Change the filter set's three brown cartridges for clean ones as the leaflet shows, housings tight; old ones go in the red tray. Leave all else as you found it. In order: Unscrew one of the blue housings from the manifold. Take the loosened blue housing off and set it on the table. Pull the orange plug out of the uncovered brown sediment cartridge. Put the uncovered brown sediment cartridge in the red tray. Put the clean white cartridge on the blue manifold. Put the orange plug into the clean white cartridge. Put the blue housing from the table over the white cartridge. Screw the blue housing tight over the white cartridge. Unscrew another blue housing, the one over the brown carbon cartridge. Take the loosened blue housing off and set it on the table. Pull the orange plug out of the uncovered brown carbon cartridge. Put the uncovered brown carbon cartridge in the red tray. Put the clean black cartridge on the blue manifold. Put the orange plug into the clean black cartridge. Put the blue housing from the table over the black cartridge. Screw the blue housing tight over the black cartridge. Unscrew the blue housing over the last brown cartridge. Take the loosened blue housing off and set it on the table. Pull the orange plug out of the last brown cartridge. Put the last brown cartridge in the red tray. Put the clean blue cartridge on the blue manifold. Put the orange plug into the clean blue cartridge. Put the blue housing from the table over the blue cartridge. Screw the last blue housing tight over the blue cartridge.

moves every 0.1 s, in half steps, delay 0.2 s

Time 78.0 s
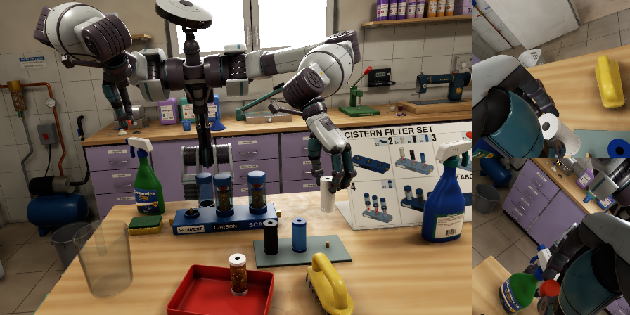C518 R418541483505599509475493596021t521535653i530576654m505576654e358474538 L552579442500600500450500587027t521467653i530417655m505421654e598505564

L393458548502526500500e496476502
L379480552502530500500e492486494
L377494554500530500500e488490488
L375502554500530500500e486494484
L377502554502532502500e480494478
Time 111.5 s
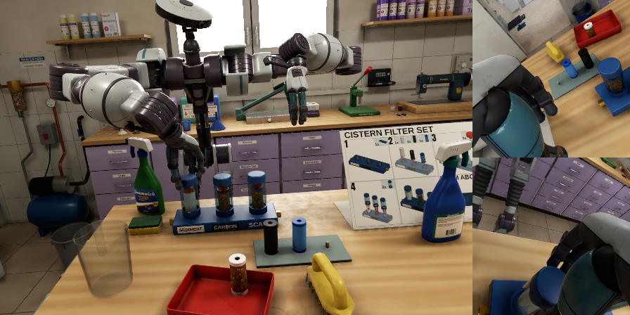C518 R458589484502600500529500596062t521517653i530599654m505599654e369515524 L547557526500600500498500600046t521475653i530409655m506409654e627519635

R502498498500402504500e580480487
R500502500498412504500
R502498500498426504500e546480495
R502496500498456504500
R500498500498484504500
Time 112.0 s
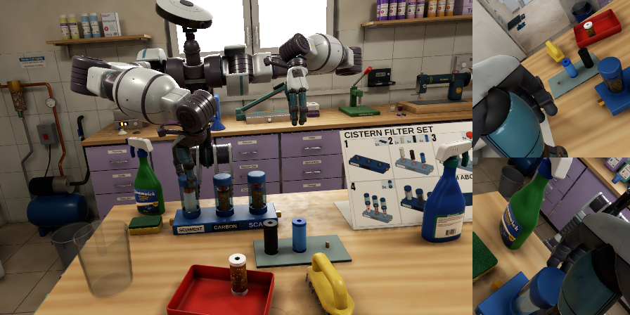C518 R458589484502600501454500589062t521517653i530599654m505599654e384511521 L547557526500600500498500600046t521475653i530409655m506409654e627519635

hold
R500500498
hold
hold
Rt500503500i500497500m500497500
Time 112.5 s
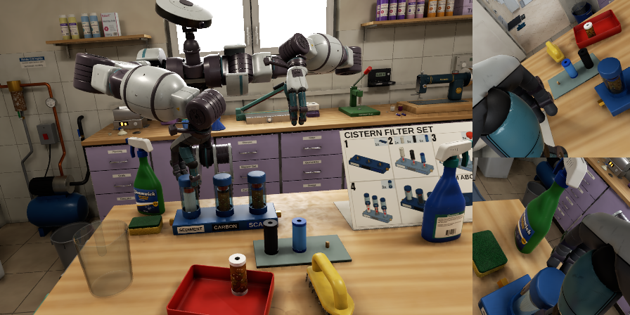C518 R458589484500600500443500582062t521517653i530599654m505599654e388509521 L547557526500600500498500600046t521475653i530409655m506409654e627519635

Rt500505500i500495500m500496500
R500500500500504500500m500496500
R500500500500510500500t500504500i500496500m500496500
R500500498500526500500t500504500i500501500m500496500
R500500500500548500500t501499500m500500501e480506502
R500500500500576500500t501507500i500495500m500498500
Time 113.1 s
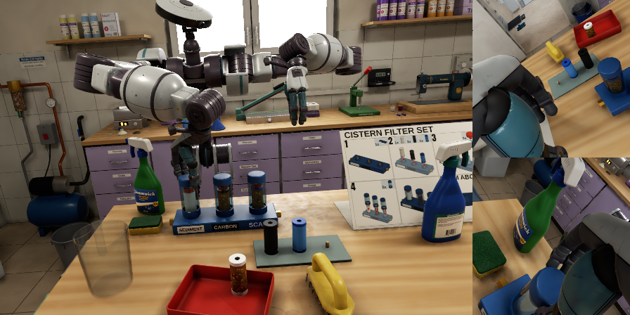C518 R458589484499600500446500584053t521521653i530595654m506594654e387510521 L547557526500600500498500600046t521475653i530409655m506409654e627519635

R498500498498598500500t502516498i500488499m500496499e434512509
R496502500500610498500t502523496i500484498m501493498e414512513
R496502500500612496500e398504522
R498502500500612496500t503523495i499483497m500491498
R498502502500612498500t503523495e387490538
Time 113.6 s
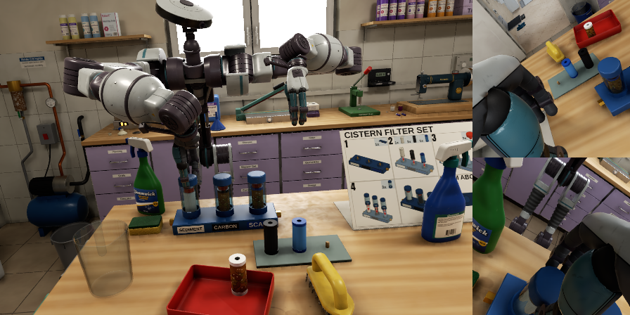C518 R458589484498600499524501597049t521524653i531594655m506593654e370512524 L547557526500600500498500600046t521475653i530409655m506409654e627519635

R498502502498612498500e389474544
R498502502498610496500e399458548
R498502502498602496500
R500502500498592496500e443434541
R500502502498584496500
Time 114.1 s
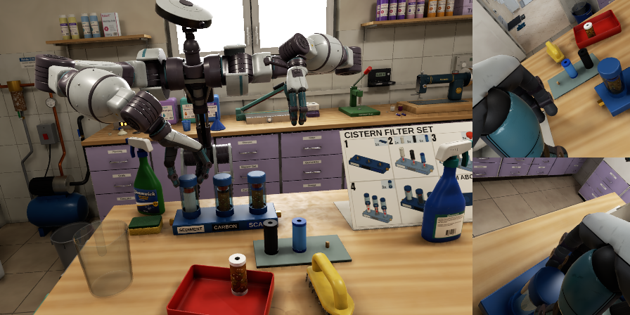C518 R458589484498600500592502540049t521523653i530594654m505591654e349506532 L547557526500600500498500600046t521475653i530409655m506409654e627519635

R500502502498574498500e504392526
R500502502498562500500
R500502500498538500500
R500502500498516500500
hold
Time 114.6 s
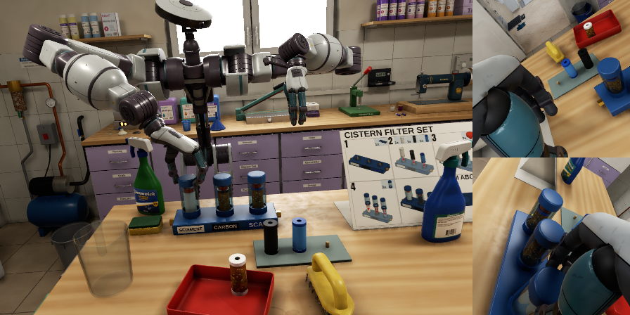C518 R458589484499600501595501469049t521523653i530593654m505591654e346483540 L547557526500600500498500600046t521475653i530409655m506409654e627519635

hold
Rt502520496i500488498m501495499
R500502500500498500500t501508499i500495499m500498499e488514500
R500502502500496500500t500499500i499500500m499500500e484524498
R500502500500494500500i500501500m500501500e482528498
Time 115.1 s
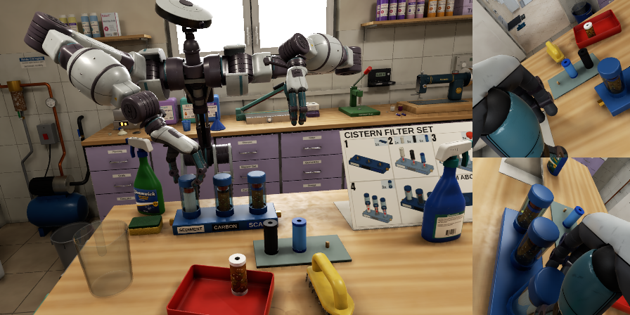C518 R458589484500600500593500462049t521523653i530593654m505591654e348477541 L547557526500600500498500600046t521475653i530409655m506409654e627519635

R500502500500484500500t500499500
R500500500498470500500i500501500m501501500
R500504500500452500500t499498500i500502500m500503500
R500500500500438500500t500495500i500506500m500507500e488598482
R498500498502430498500t500495500i500504500
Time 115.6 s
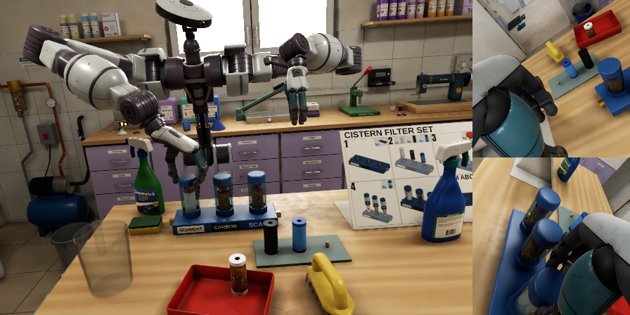C518 R458589484499600499597500474053t521520653i530595654m505592654e343488540 L547557526500600500498500600046t521475653i530409655m506409654e627519635

R502498498502418500500t500497500i500502500e535572469
R502500498502408500500t501500500e563556461
R504498500502402500500
R504500500502402502500e595530456
R504502498500400504500e605514458
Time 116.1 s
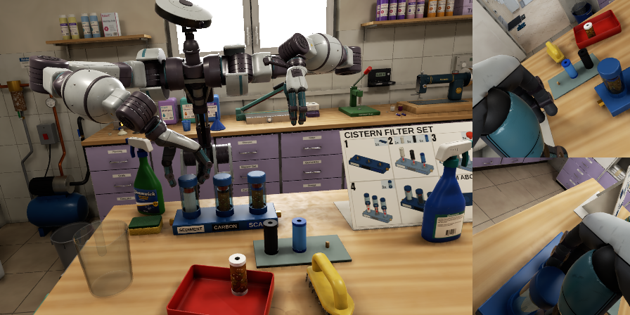C518 R457589484500600499591500541063t521516653i530600654m505599654e347510533 L547557526500600500498500600046t521475653i530409655m506409654e627519635

R504498498500400504500e605502464
R502500500500402504500e604490470
R502500500500402504500e600478478
R502496500500402504500
R502498500500404504500e578480489
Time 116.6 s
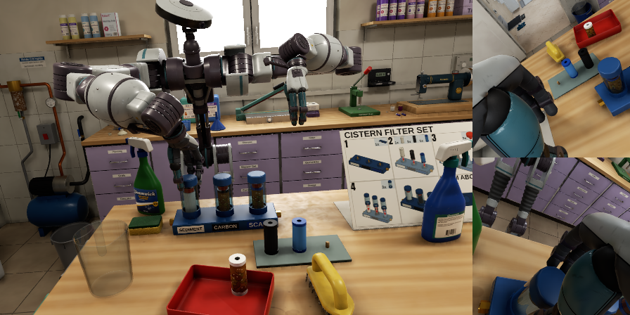C518 R458589484502600499525500597063t522516653i530600654m505599654e370514524 L547557526500600500498500600046t521475653i530409655m506409654e627519635

R502502500498414504500
R502498498498430504500
R500500500498460504500e524486498
hold
hold
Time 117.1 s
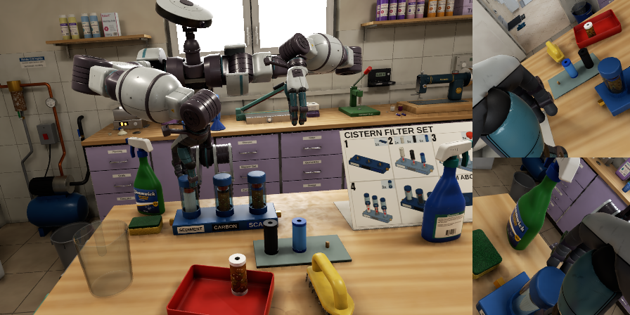C518 R458589484501600501444500583063t522516653i530600654m505599654e387510521 L547557526500600500498500600046t521475653i530409655m506409654e627519635

hold
Rt500502500i500498500m500498500
Rt500505500i500495500m500495500
R500500500500504500500t500505500
R500500500500512500500t500505500i500495500m500495500
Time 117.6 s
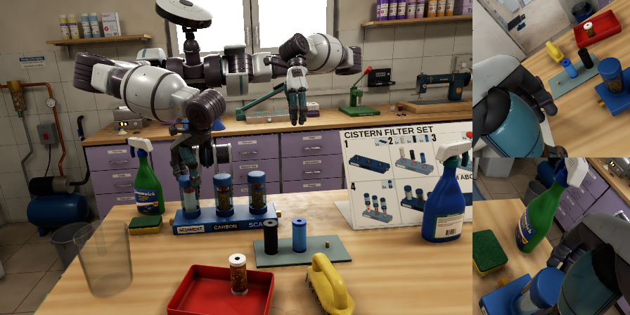C518 R458589484500600500443500582061t522517653i530599654m505598654e388509521 L547557526500600500498500600046t521475653i530409655m506409654e627519635

R498500500500528500500t500504500i500495500m500495500
R500500498500546500500t500499500i499500500m501500500e482508502
R500500498500574500500t500508499i500496499m500498499
R500500500500598500500t501517497i500490498m500495498e436512509
R498502500500610498500t502523495i500484497m500492498
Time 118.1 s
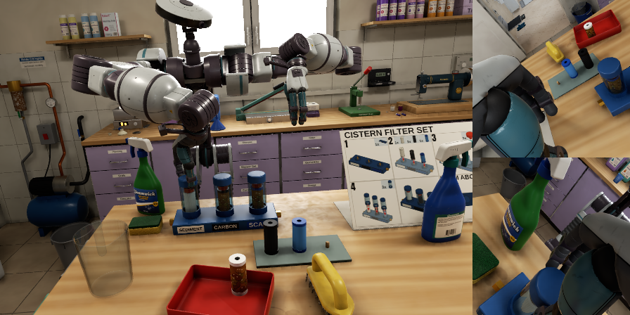C518 R458589484499600499466500594053t521521653i530595655m506594655e385510521 L547557526500600500498500600046t521475653i530409655m506409654e627519635

R498500500500612498500e400504522
R498500500500614498500t502522496i499483498m501491499e393494530
R500500500500614496500e387486538
R500500500498612496500i499483497
R498502500498610496500t502523495i499484497m500493498e399464548
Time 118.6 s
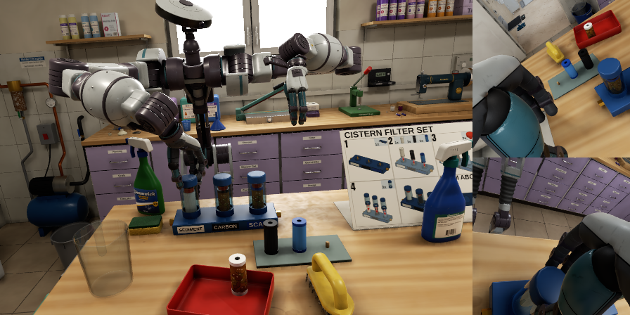C518 R458589484498600500569502573049t522523653i531593655m506592654e359511528 L547557526500600500498500600046t521475653i530409655m506409654e627519635

R498502500498602496500
R500502500498592498500e447428539
R500502500498584498500
R500502500498574498500e504392526
R500502500498562498500
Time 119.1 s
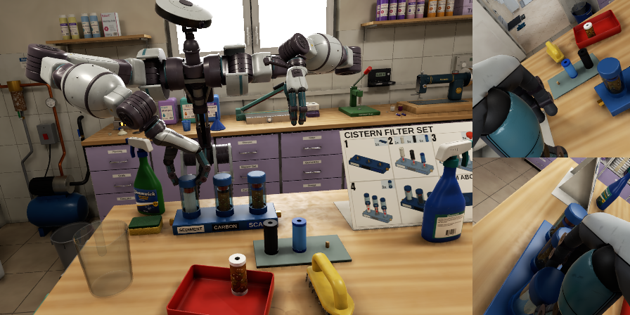C518 R458589484499600501600501499049t522523653i531593655m506591654e344500536 L547557526500600500498500600046t521475653i530409655m506409654e627519635

R500500500498538500500
hold
R498500498498502500500
R498500498
hold
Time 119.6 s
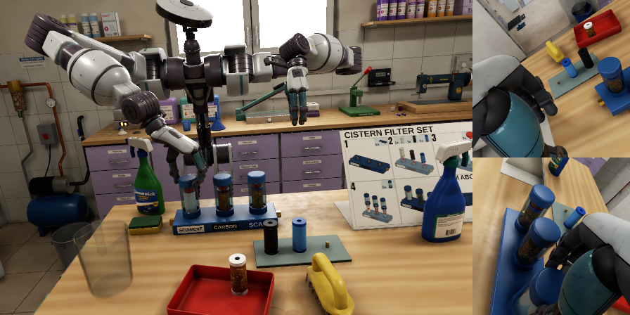C518 R458589484500600500593500463049t521523653i531593655m505591654e348478541 L547557526500600500498500600046t521475653i530409655m506409654e627519635

Rt501519497i499488498m501495499
Rt500507499i499495499m500498499
Rt500499500i500501500m500501500e500506498
R500502500500498500500e490518498
R500502500500494500500i500501500m500501500e484532496
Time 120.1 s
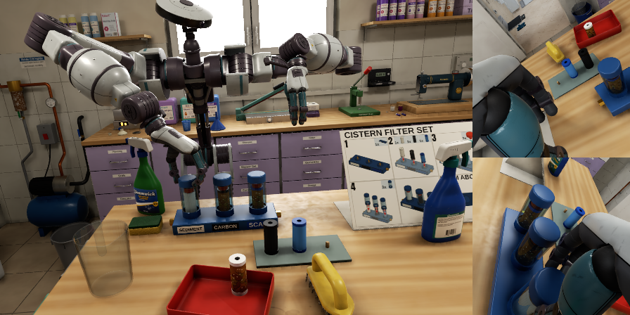C518 R458589484500600500593500463050t522522653i531594655m506592654e348478541 L547557526500600500498500600046t521475653i530409655m506409654e627519635

R500500498500484500500t500499500m500501500e476550494
R500502500500472500500t500498500i500502500m500503500
R500500500500456500500t499495500i500505500m500506500
R500498498500440500500e486594484
R500502498502432500500t500498500i499502500
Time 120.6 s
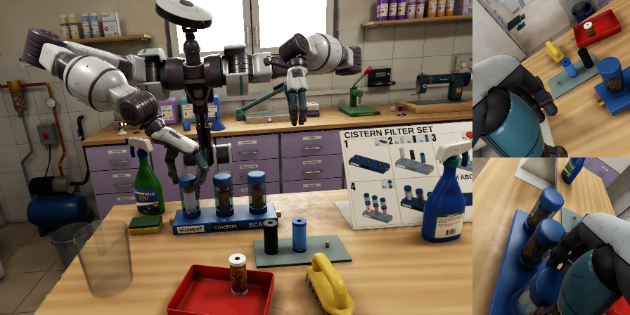C518 R458589484499600499598500482058t522518653i531597655m505596654e342493539 L547557526500600500498500600046t521475653i530409655m506409654e627519635

R502500500502420500500e533576469
R502502500502408500500e559562461
R504500498502402500500
R504502500502400502500e593532456
R504500500502400502500
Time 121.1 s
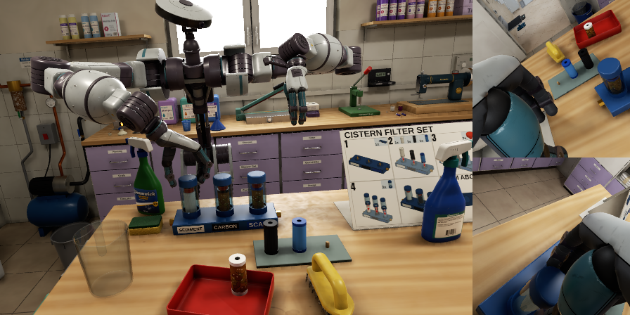C518 R458589484500600499588500547062t522516653i530599655m505599654e347509533 L547557526500600500498500600046t521475653i530409655m506409654e627519635

R504500500502402504500e607506464
R502500500500402504500e605490470
R502498500500400504500e602472478
R502500500500400504500
R502500500498404504500e578482487
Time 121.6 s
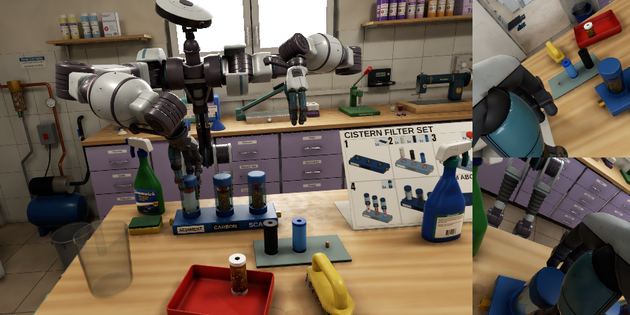C518 R458589484502600499518500598062t522516653i530599655m505599654e370514524 L547557526500600500498500600046t521475653i530409655m506409654e627519635

R502502500498414504500
R502498500498428504500e544480495
R500500500498458504500
R500500500498484504500
hold
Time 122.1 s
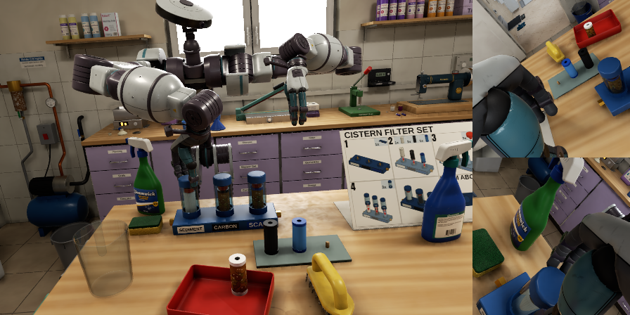C518 R458589484501600500444500583062t522516653i530599655m505599654e387509521 L547557526500600500498500600046t521475653i530409655m506409654e627519635

hold
Rt500503500i500498500m500499500
R500500500500502500500t500506500i500495500m500495500
R500498500500506500500i500495500
R500500500500512500500t500504500i500495500m500495500
R500500498500526500500t500499500i500501500m500495500
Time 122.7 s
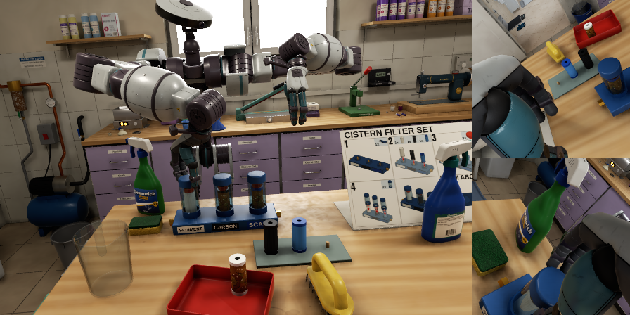C518 R458589484500600500443500582058t522519653i530597655m505598654e388509521 L547557526500600500498500600046t521475653i530409655m506409654e627519635

R500500498500546500500i500501500m500495500e482506502
R500500500500574500500t500503500i500497500m500499500
R500500500500598500500t501513499i500490499m500497499e436512509
R498504500500610498500t501521496i500485497m501494498e416512513
R498502498500614498500t502523495i499484497m501493498e400502522
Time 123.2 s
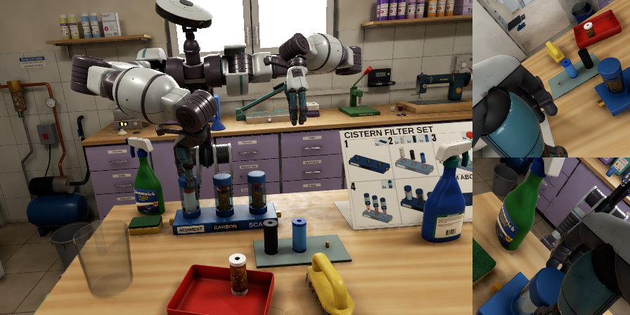C518 R458589484499600499474500597053t521521653i530596655m505593655e383511521 L547557526500600500498500600046t521475653i530409655m506409654e627519635

R498500500500614498500t502524495i499483497m500491498
R498500500500612496500e385490538
R498500500498612496500
R498500502498610496500e399462548
R498502502498600496500
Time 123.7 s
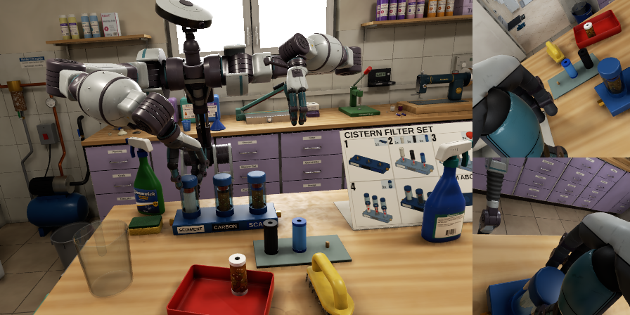C518 R458589484498600500568502573049t521523653i530594654m505592654e359511528 L547557526500600500498500600046t521475653i530409655m506409654e627519635

R500502502498590498500e447430539
R500502500498582498500
R500502500498572498500e502394526
R500502502498564498500
R500502502498542500500
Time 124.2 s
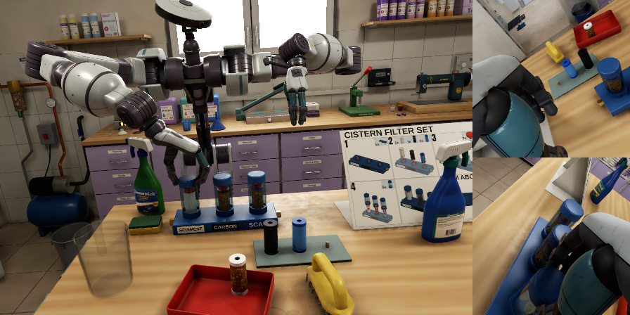C518 R458589484499600500600502493049t521523653i530593654m505591654e343495538 L547557526500600500498500600046t521475653i530409655m506409654e627519635

R500502500498518500500
hold
hold
Rt502521497i500487498m501494499
R500502500500498500500t501509499i500494499m500497499e488514500
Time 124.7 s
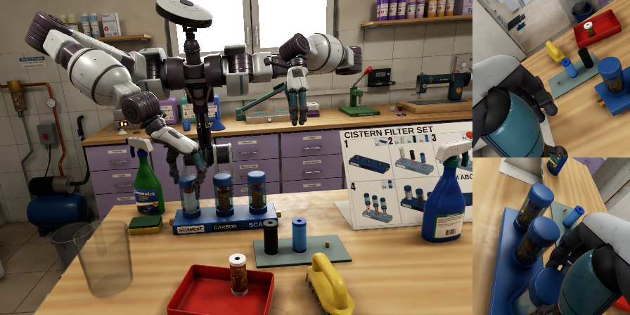C518 R458589484500600500592500462049t521523653i530593655m505591654e349477541 L547557526500600500498500600046t521475653i530409655m506409654e627519635

R500502500500496500500t499500500i499500500m499500500e484524498
R500502500500494500500t500499500i500501500m500501500e480530498
R500502500500484500500
R500500498500470500500t500499500i500501500m500501500
R498502498500452500500t499498500i500502500m500502500
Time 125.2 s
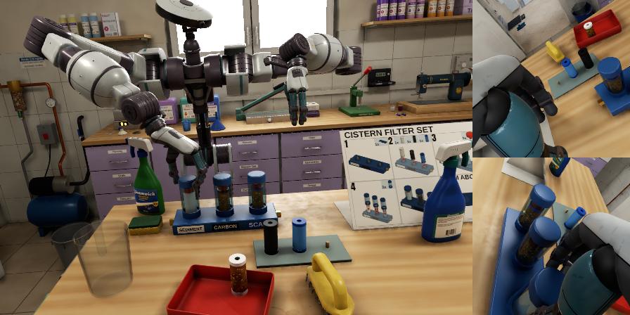C518 R458589484500600500593500464052t521521653i529594655m505592654e346481540 L547557526500600500498500600046t521475653i530409655m506409654e627519635

R500500498500438500500t499495500i500505500m500506500e488596482
R500500500502430500500t500496500i500505500
R502500500502418500500t500498500i500503500m501504500e535572469
R504500498502408500500t501500500i501500500
R504498498502402500500i500499500e581542459
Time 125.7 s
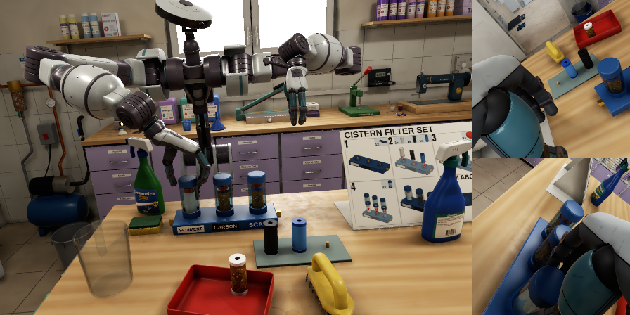C518 R458590484499600499600501509062t521516653i530599655m505597655e342503537 L547557526500600500498500600046t521475653i530409655m506409654e627519635

R504502500502400502500
R504498500500400502500e601512460
R502502500502402504500
R502498500500402504500e605488470
R502500500500402504500e600476478
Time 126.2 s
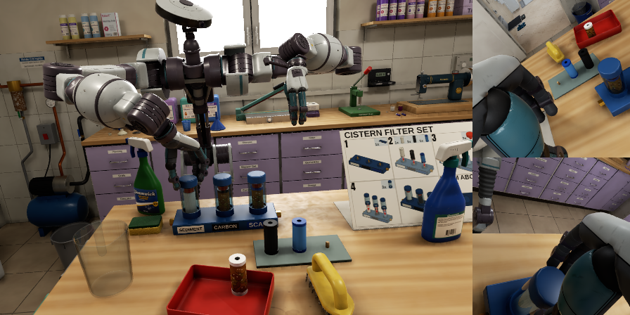C518 R458590484501600499557500582062t521516653i530599655m506599655e361515527 L547557526500600500498500600046t521475653i530409655m506409654e627519635

R502498500500400504500e592474484
R502500500500404504500
R502498500498414504500e558480493
R500500500498432504500
R500498500498460504500
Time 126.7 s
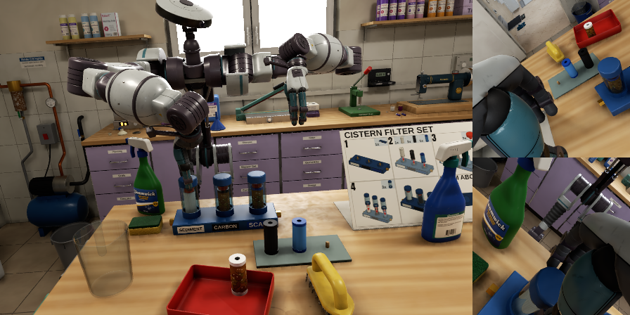C518 R458589484502600501464500593062t521516653i530599655m506599655e385511521 L547557526500600500498500600046t521475653i530409655m506409654e627519635

hold
hold
hold
Rt500502500i500498500m500498500
R502500500t500505500i500495500m500495500
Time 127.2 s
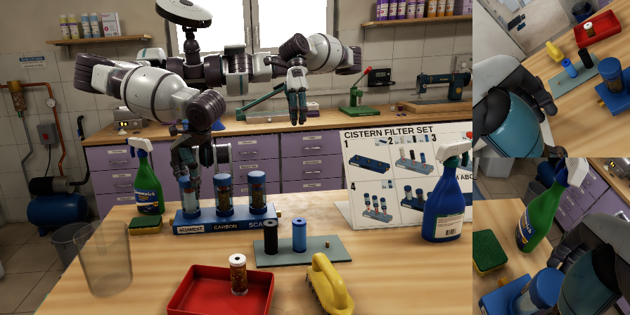C518 R458589484500600500443500582062t521516653i530599655m506599655e388509521 L547557526500600500498500600046t521475653i530409655m506409654e627519635

R502500500500506500500t500505500i500495500m500495500
R500500500500512500500t500505500i500495500m500495500
R498500500500526500500t500504500i500500499m500495500e490502500
R500500500500546500500t500500499i500499500m500499500
R500502498498576500500t501508499i500494499m500498499e460512505
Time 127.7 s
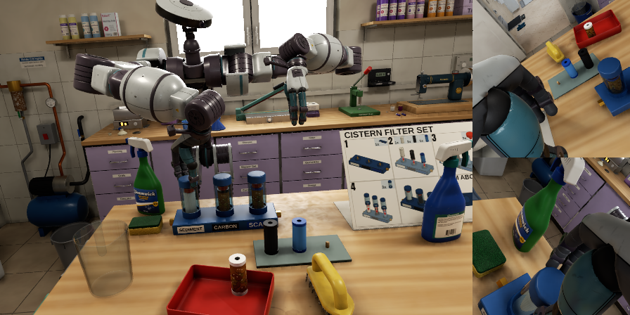C518 R458589484500600500451500587053t521521654i530595655m506593655e387510521 L547557526500600500498500600046t521475653i530409655m506409654e627519635

R500502498500598500500t502517497i500488498m500495498e438512509
R498500498500610498500t502523496i499483497m500493498
R498500500500612498500m500493498e398508522
R498500500500612496500t502522495i499483497m500492498e391496530
R498500500500612496500
